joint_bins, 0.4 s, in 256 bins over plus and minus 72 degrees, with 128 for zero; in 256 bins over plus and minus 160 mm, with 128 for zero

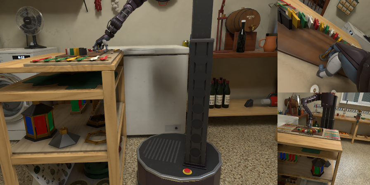R joints 72 25 -121 90 19 -40 107, 506 -20 853, -2 18 -98, 99 17 1, 22, tips 13 16 91, 13 65 92, 6 36 62, -8 33 55, -17 33 50. Torso joints 780. Base. Camera -140 1135 944, 31 -91 -27, -95 -32 -2

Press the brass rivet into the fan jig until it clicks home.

128 128 128 128 128 128 128 61 128 128 128 128 127 127 128 128 128 128 128 128 128 128 128 128 128 128 128
